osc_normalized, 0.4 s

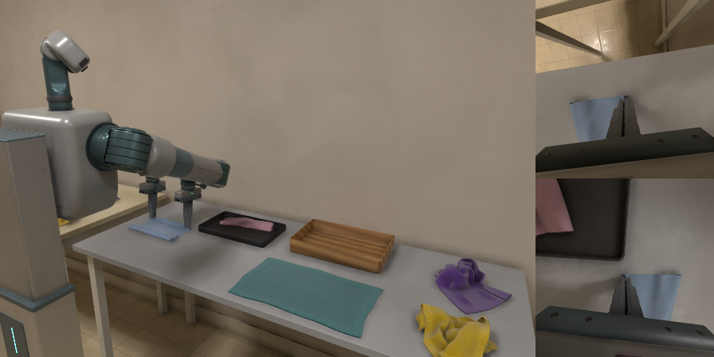R 629 54 828, -10 0 -99, -99 8 10, 2. L 638 279 827, -11 0 -99, 99 -1 -11, 2. Base. Camera -642 -1046 1532, 85 45 -28, 47 -88 1

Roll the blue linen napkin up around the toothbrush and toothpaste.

[0.020, -0.006, 0.030, 0.000, 0.000, 0.000, 0.76, 0.022, -0.001, 0.029, -0.003, 0.001, 0.000, 0.75, 0.000, 0.000, 0.000]
